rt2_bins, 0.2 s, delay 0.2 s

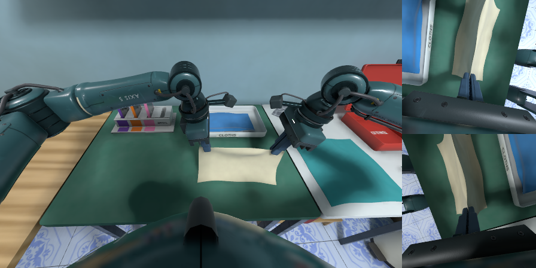R 382 -217 107, 4 24 -97, 100 -7 2, 2. L 394 -18 106, 0 -23 -97, -100 5 -1, 2. Base. Head 0 45. Camera 111 0 441, 71 0 -71, 0 -100 0

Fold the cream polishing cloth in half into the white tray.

0 156 128 147 128 112 130 255 154 129 147 128 113 130 242 128 128 128 128 128
